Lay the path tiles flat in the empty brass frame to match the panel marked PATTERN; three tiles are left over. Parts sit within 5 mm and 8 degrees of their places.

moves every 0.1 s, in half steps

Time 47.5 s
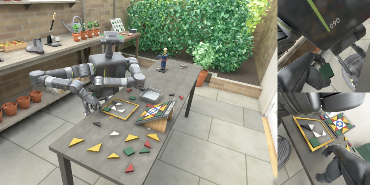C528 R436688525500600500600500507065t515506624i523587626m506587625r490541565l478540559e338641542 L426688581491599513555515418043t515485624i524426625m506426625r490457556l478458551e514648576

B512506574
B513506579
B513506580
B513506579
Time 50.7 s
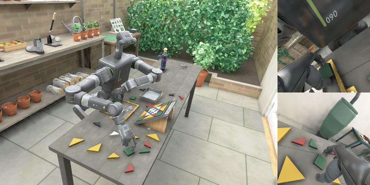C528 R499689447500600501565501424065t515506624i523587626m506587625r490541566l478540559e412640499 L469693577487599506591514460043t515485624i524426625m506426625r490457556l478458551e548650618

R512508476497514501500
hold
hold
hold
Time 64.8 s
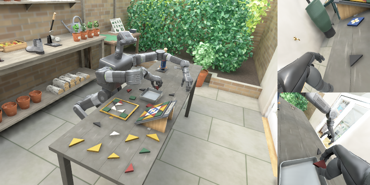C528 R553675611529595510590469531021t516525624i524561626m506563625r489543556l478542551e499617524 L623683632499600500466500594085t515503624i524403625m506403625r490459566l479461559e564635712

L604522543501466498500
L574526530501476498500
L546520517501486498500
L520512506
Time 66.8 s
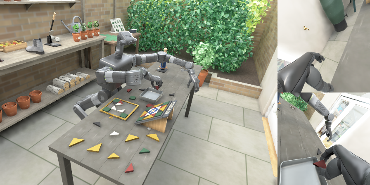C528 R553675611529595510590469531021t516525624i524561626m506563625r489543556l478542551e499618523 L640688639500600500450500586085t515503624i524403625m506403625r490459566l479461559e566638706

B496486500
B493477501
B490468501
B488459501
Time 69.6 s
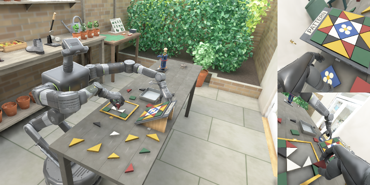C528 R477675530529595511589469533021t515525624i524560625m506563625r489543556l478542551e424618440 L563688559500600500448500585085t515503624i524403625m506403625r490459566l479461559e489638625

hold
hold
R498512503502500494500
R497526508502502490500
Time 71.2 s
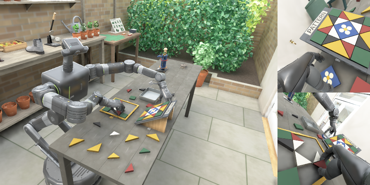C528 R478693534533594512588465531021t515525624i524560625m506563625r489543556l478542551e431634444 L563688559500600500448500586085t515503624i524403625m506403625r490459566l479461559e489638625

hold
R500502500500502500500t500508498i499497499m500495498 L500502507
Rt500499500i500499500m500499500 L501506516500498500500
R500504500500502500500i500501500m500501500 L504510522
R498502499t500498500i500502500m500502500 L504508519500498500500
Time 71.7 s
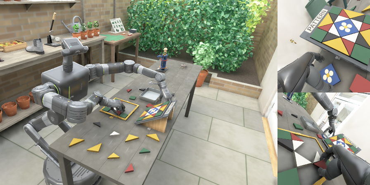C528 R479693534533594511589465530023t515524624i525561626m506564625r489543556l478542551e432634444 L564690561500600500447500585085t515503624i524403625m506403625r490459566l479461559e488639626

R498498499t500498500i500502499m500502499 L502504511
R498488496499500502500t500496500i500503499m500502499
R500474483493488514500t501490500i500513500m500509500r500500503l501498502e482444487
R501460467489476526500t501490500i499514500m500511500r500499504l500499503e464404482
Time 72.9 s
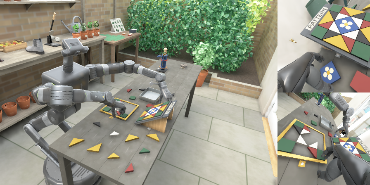C528 R478687516505600504570493571044t515517624i523577625m506576625r490541565l478539559e417609438 L564690563500600500447500585085t515503624i524403625m506403625r490459566l479461559e488639626

R492500448494458505500e485594444
R493498447494456505500e487596452
R493498444492454504500e491596464
R492500427493438503500e490610469
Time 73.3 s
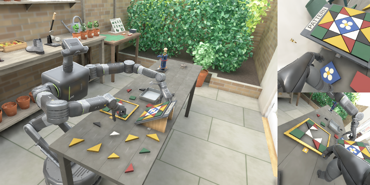C528 R478687506501600501548499588044t515517624i523577625m506576625r490540566l479539559e414626428 L564690563500600500447500585085t515503624i524403625m506403625r490459566l479461559e488639626

R490500403497422501500e490602479
R491504389500414500500
R489508393500416500500
R491518418500432500500
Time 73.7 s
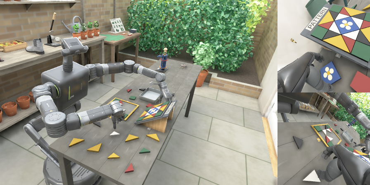C528 R476688487500600500498500600044t515517624i523577625m506576625r490540566l479539559e413641425 L564690563500600500447500585085t515503624i524403625m506403625r490459566l479461559e488639626

R494518445500452500500
R497514469500474500500
R497506486 L497496501
hold
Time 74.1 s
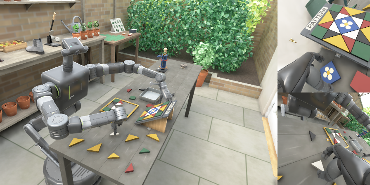C528 R476691479500600501476499597044t515517624i523577625m506576625r490540566l479539559e414644426 L564691563500600500447500585085t515503624i524403625m506403625r490459566l479461559e488639626

R497498501497500501500
hold
hold
hold
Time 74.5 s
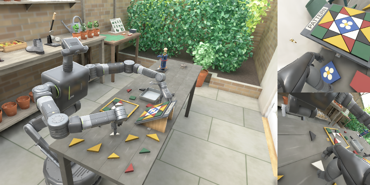C528 R476691479500600500476500597044t515517624i523577625m506576625r490540566l479539559e415644427 L564691563500600500447500585085t515503624i524403625m506403625r490459566l479461559e488639626

L497510498t500499500i500501500m500502500
L497524498t500495500i500505500m500505500
L497530501t500495500m500505500
L497524501t500495500i500505500m500505500
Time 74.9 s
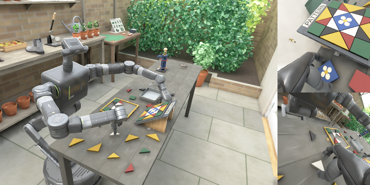C528 R476691479500600500476500597044t515517624i523577625m506576625r490540566l479539559e415644427 L564695563500600500447500585076t515499624i524407625m506408625r490459566l479461559e488641626

L497514501t500495500i500505500m500505500
L498506499t500495500i500505500m500505500
Lt500495500i500505500m500505500
Lt500501500i500505500m500505500
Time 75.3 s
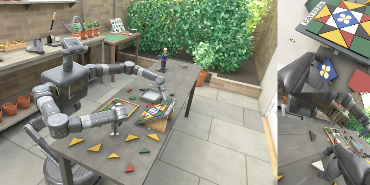C528 R476690479500600500476500597044t515517624i523577625m506576625r490540566l479539559e415644427 L564697563500600500447500585067t515495624i524413625m506413625r490459566l479461559e488642626

Li500505500m500505500
Lt500494500i500502500m500502500r500500499
Lt500486500i499502500m500502500r500500497l500500498
Lt501481499i499504500m500504499
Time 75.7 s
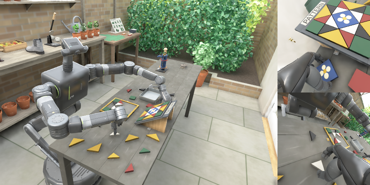C528 R476691479500600500476500597044t515517624i523577625m506576625r490540566l479539559e415644427 L564697563500600500447500585065t515494624i524414625m506414625r490459565l479461558e488642626

Li499506500m500505499r500500497l501500497
Li500508500m500508499r500500497
L497488498i500509500r500500497l501499497
L496478499r500500497
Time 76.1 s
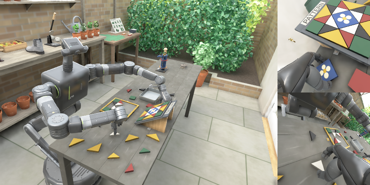C528 R476691479500600500476500597044t515517624i523577625m506576625r490540566l479539559e415644427 L564696563500600500447500585064t515493624i524414625m506414625r490460561l479460555e488642626

L497462498
L494450501i499508500r500500497l500500498
L482434509500510500500
L462428520500524500500
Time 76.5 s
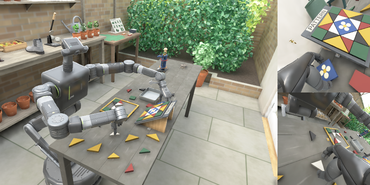C528 R476691479500600500476500597044t515517624i523577625m506576625r490540566l479539559e415644427 L563687564500600500450500587064t515493624i524414625m506414625r491460558l479460553e488639627

L421436526500548500500r499499498l500499498e475482546
L383458528500568500500e469492559
L355478519500582500500e466502559
L348488505500588500500r500499499l500499499e470508547
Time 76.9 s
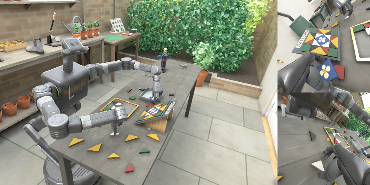C528 R476690480500600500476500597044t515517624i523577625m506576625r490540566l479539559e415644426 L541680568501600500492500600064t515493624i524414625m506414625r490459557l479459551e482637638

L348496487502588501500
L349498476501588503500
L350498467501586503500
L353498464501586503500
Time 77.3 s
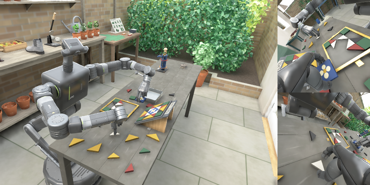C528 R476691479500600500476500597044t515517624i523577625m506576625r490540566l479539559e415644426 L514680564501600500546500589064t515493624i524414625m506414625r490458556l478458551e479639642

L353498459498586503500e516498477
L355502456495586507500e523498467
L369520458492580512500e528508456
R498500499 L386542460491570516500e530524453
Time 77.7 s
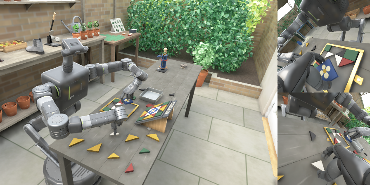C528 R476690479500600500476500597044t515517624i523577625m506576625r490540566l479539559e415644427 L488682556496600497585505552064t515493624i524414625m506414625r490458556l478458551e482639638

L417544469491550520500e525526461
Re500496500 L446532480492532519500
L474514492496516512500
hold
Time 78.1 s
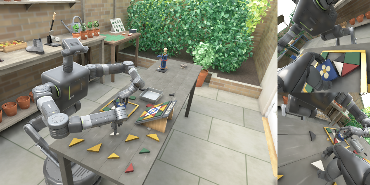C528 R476691479500600500476500597044t515517624i523577625m506576625r490540566l479539559e415643427 L479688552486599495593515533064t515493624i524414625m506414625r490458556l478458551e486642632

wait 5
L498498499
hold
hold
R497510501t500505500i500495500m500495500 L500504500499502502500
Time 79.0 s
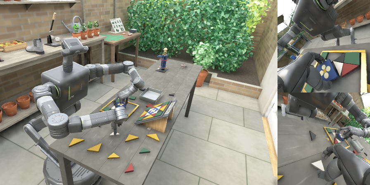C528 R476691479500600500476500597043t515518624i523576625m506576625r490540566l479539559e415643427 L479688552485599495593515534064t515493624i524414625m506414625r490458556l478458551e486643631

R499522502 L500510500498502503500
R499530502i500495500m500495500 L500518500
R499526502t500503500i500495500m500495500 L499522502
R497516501t500503500i500495500m500495500 L497518501
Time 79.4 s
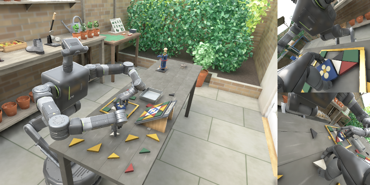C528 R476696480499600500476500597031t515523624i523569625m506569625r490540566l479539559e415646427 L479692552484598494593517533064t515493624i524414625m506414625r490458556l478458551e486644631

R497508501t500503500i500495500m500495500 L497508501
Rt500503500i500495500m500495500
Rt500503500i500495500m500495500
Rt500499500i500495500m500497500
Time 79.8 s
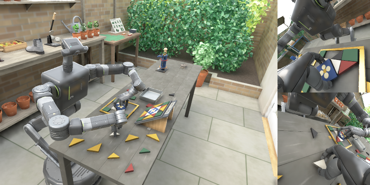C528 R476697480500600500476500597025t515524624i524564626m506564626r490540566l479539559e415646427 L479693552484599494593517533064t515493624i524414625m506414625r490458556l478458551e486645631

Rt500504499i500498499m500498499
Rt500511498i499497499m500496498r500500498l500500498
Rt501516496i499496498m500495497r500500497
Rl501500497 Lt499484500i500508500r500499500
R497494501t501514497i499493498m499493498r500500497 L497500501t500492500i500504500m500504500
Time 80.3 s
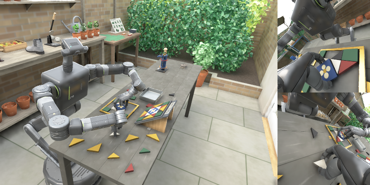C528 R476697480500600500476500597022t515527624i524564625m507564625r490540563l479539557e415646427 L479693552484599494593517533064t515493624i524414625m506414625r490458556l478458551e486645631

R497484501r500500497l501501498 L497502501500502500500t501500500i499500500m500501500r500501500
R500470510501504498500l500500498 Lt500501500i500499500m500499500r500501500
R503458527501514498500r500500497l500500498 Lt500502500i500498500m500498500
R513448562500534500500e507468505 L499498502t500502500i500498500m500498500
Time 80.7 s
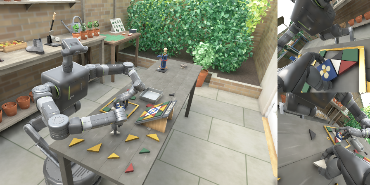C528 R476693481500600500479500598022t515527624i524564625m506563625r490540560l479540555e415645427 L479693552484599494593517532067t516494624i524412625m506412625r490459556l478458551e486645631

R521440607500558500500r500501497l500501498e516454511 L499492502t500504500i500498500m500498500
R528448639500576500500e526444523 L503480509500494500500t500507500i500496500m500496500r500501502l501502502
R529468651500584500500 L511464527501484498500t500504500r500501506l501502505
R528486649501582498500r500501498l500501498e547432552 L524462553502466494500r500500505l500501504
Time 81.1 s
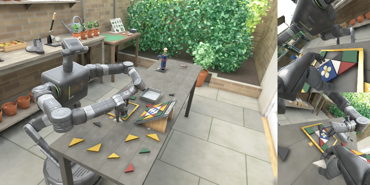C528 R481684504499600499523501597022t515527624i524564625m506563625r490541558l478541553e420635431 L480690554485599494592517536076t515500624i524408625m506408625r490460559l479460553e485644633

R524496641501576498500e551416567 L539474581504448491500r500500503l500501503
R524498631501570498500e555404589 L549488602507434490500r500500502
R524498626496570502500r500502499e559398619 L553494610508430491500r500500502l500500502
R527498626493570507500e563414648 L552496611508428491500r500500502l500500502
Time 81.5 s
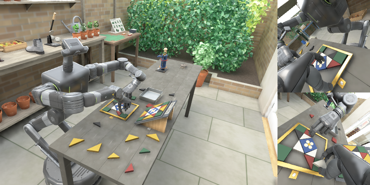C528 R486684530498600499565502576022t515527624i524564625m506563625r490542556l478541551e430618447 L489687572492600493572510568077t515500624i524408625m506407625r490459563l479461556e470642652

R528504624488570514500e567454660 L554502608511430491500t500499500r500500502
R532512619484568520500e568512662 L554508605510430492500r500500502l500500502
R527520599483556527500e563556641 L544516584509444494500r500500502
R519524571484540533500e550576615 L529520559508460496500l501500502
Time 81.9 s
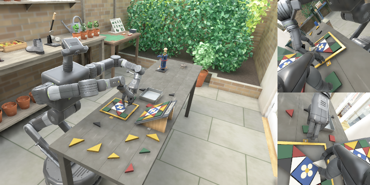C528 R491686552484598492589518542022t515527624i524564625m506563625r490543556l478541551e442617476 L499689592499600498536503593076t516499624i524408625m506407625r490459565l478461558e454642664

R508516537489522526500e529562574 L516512530506478499500
R501508513494510515500 L505506511503490499500
R499498502498502503500
hold
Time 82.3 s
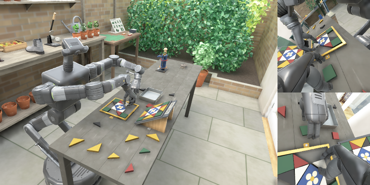C528 R492688557470595490590531531022t515527624i524564625m506563625r490543556l478541551e445625485 L501691596500600500527500596076t516499624i524408625m506407625r490459566l479461560e451642666

hold
hold
hold
R497504498501500498500 L498510499t499496500i500503500m500504500
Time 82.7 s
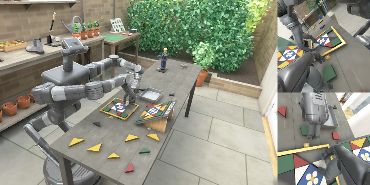C528 R492688557471595489590531531022t515527624i524564625m506563625r490543556l478541551e445624485 L501691596500600500527500596076t516499624i524408625m506407625r490459566l479461560e451642666

R496512499502498497500e503520495 L498524499t499495500i500505500m500505500
R496520499e505528493 L497530501t500495500m500505500
R497524501e505534496 L498524499t500495500i500505500m500505500
R497518498e506530502 L497514501t500495500i500505500m500505500
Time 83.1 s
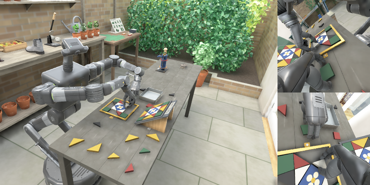C528 R492692557472596490590530533022t515527624i524564625m506563625r490543556l478541551e446628484 L501696596500600500527500596065t515493624i524413625m506413625r490459566l479461560e451642665

R494508498500498500500e504524501 L497506498t500496500i500505500m500505500
Re503514502 L496502499t500496500i500505500m500505500
Lt500496500i500505500m500505500
R498498499 Lt500495500i500505500m500505500
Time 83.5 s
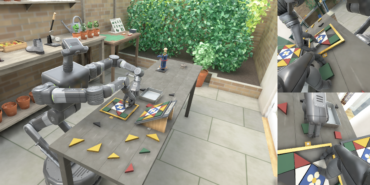C528 R491693557472595490589530533022t515527624i524564625m506563625r490543556l478541551e446632483 L501697596500600500527500596055t515490624i524419625m506419625r490459566l479461560e451642665

Li500505500m500505500
Lt500495500i500505500m500505500
L498500499i500505500m500505500
Lt500495500i500505500m500505500
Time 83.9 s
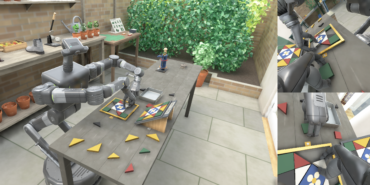C528 R491693557472595490589530533022t515527624i524564625m506563625r490543556l478541551e446632483 L501697596500600500527500596047t515487624i524424626m506425625r490459566l479461560e451642665

Lt501500500i500506500m500499500
Li500506500m500499500
Lt500497500i500502500m500502500
Lt500490499i499504499m500505499r500500499l500500499
Lt501484498i499506498m500507498r500500497l500500497
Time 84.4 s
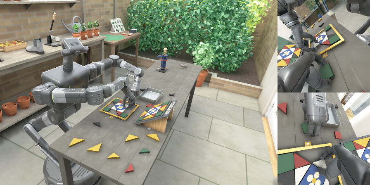C528 R491693557472595490589530533022t515527624i524564625m506563625r490543556l478541551e446632483 L501697596500600499527501596045t515486624i524426626m506426625r490459565l479461559e451642665

Lt501483498i499507498m500507498
Rt500507498i499496499m500496498 Li499508499m500507498r500500497l501500497
R498500499500498500500t499500500i500499500m500499500e502512504 Lr500500497l501499498
R498502499t500499500i500501500m500501500e502516501 Ll501499498
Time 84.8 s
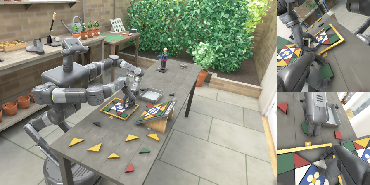C528 R491693557472595490589530534024t515525624i524564625m506564626r490543556l478541551e446632483 L501697596500600500527500596043t515486624i524427625m507427625r491460561l479460555e451642665

Rt500499500i500502500m500502500 Lr500500497l500500498
R497494498t500499500i500503500m500503500
R497488498t500498500i500504500m500503500e501506503 Lr499500497l500500498
R494476491501500496500t500492500i500511500m500511500r500498504l500499503e498500489
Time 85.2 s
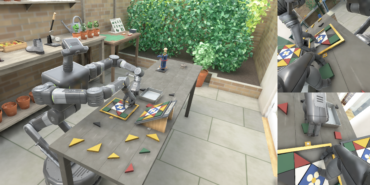C528 R491692557472595490589530534029t515523624i524568625m506567626r490543556l478541551e446634482 L501697596500600500527500596043t515486624i524427626m507427625r490460558l479460553e451642665

R488464479504500488500t500489500i500513500m500513500
R477460452508498474500t500492500i500510500r500498507l501498506 Lr500499499l500499499
R462472425516496460500t500497500r500500504
R452486408520496450500m501501500r500500504l500500503
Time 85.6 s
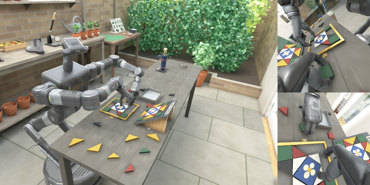C528 R488687547491600496593509537050t515514624i524579625m506579626r490541562l479539557e443631468 L501697596500600500527500596043t515486624i524427626m507427625r490459557l478459552e451642665

R448496406521496449500l500500502 Lr500499499l500499499
R454498419519496455500r500500502
R463504441513496467500e448528413
R476504464509496480500r500499501l501500501 Lr500499499
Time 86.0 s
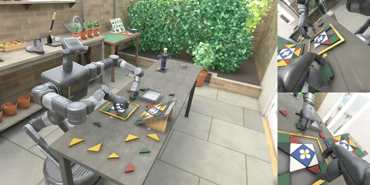C528 R481687533518598508590480538050t515514624i524579625m507579626r490541565l478539558e432636444 L501697596500600500527500596043t515486624i524427626m507427625r490458556l478458551e451642665

Rr500499501
hold
R498498499r500500501l500500501
hold
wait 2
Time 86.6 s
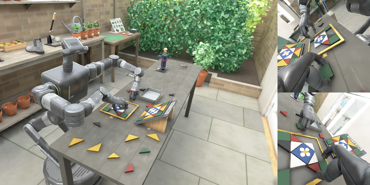C528 R480687532520597509590478539050t515514624i524579625m507579626r490541566l479539560e430637441 L501697596500600500527500596043t515485624i524427626m507427625r490458556l478458551e451642665

R498512499500502500500
R500524500
R499530502
R500522500
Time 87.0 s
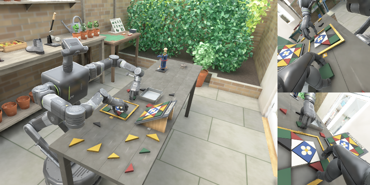C528 R481692532520598509590478538050t515514624i524579625m507579626r490541566l479539560e430640441 L501697596500600500527500596043t515485624i524427626m507427625r490458556l478458551e451642665

R499512502
R502504501
R505500503
R505500503
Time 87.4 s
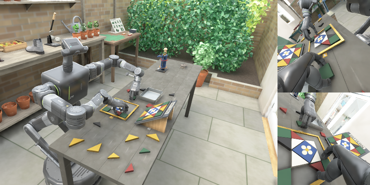C528 R482693533520598509590478538050t515514624i524579625m507579626r490541566l479539560e430642442 L501697596500600500527500596043t515485624i524427626m507427625r490458556l478458551e451642665

hold
Rt501500500
R497498498
R495494497
R495484497
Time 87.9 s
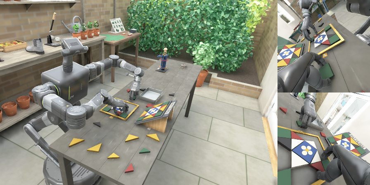C528 R481693533520598509590478538050t515514624i524579625m507579626r490541566l479539560e431642442 L501697596500600500527500596043t515485624i524427626m507427625r490458556l478458551e451642665

R497474498e498478499
R497468498e499472502
R498470499
R498480499
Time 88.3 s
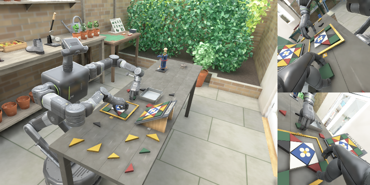C528 R481688533520598509590478538050t515514624i524579625m507579626r490541566l479539560e430637442 L501697596500600500527500596043t515485624i524427626m507427625r490458556l478458551e451642665

hold
hold
hold
R484496489499494502500t500501500m500499500 L497490501
R466494472497484505500t500506500i500497500m500497499r500500499l500500499 L498478499
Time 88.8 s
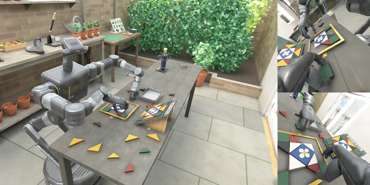C528 R481687532520598509590478539050t515514624i524579625m507579626r490541566l479539560e430637441 L501696596500600500527500596043t515486624i524427626m507427625r490458556l478458551e451642665

R433494442493468510500t500502500i500498500m500497500r500499500l501500500 L499462484501502498500
R406496418490454515500t500503500i500498500m500498500l500500499e404458414 L497452466503506499500
R387498403489446516500t500508499i500496500m500495499r500500498l500500498e380448410 L498444433506510499500
R387498403489444516500t499500500i500499500m499500500r499500500l500500501e375454421 L502442406507512497500
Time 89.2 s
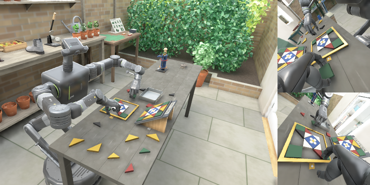C528 R466687519510599507578488562041t515519624i524576625m507576625r490540566l479539559e414630427 L501689590500600501530499595043t515486624i524427626m507427625r490458556l478458551e455642663

R395504413490448515500t500498500m500501500r500500501l500500501 L501458389508514496500
R410512426489456512500 L501482389509514497500
R433518446492466509500t500498500 L500506398509514497500
R455518464493478507500 L501520411508512496500
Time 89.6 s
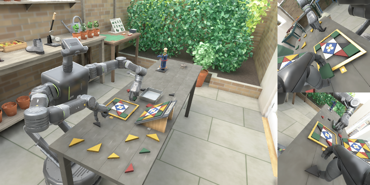C528 R448689504502600502557498582043t515518624i524576625m507576625r490540566l479539560e395628417 L502684570502600507538492592043t515485624i524427626m507427625r490458556l478458551e471641651

R475512483497488505500 L499524434505510496500e544496450
L498522457
L496512481
L497504493
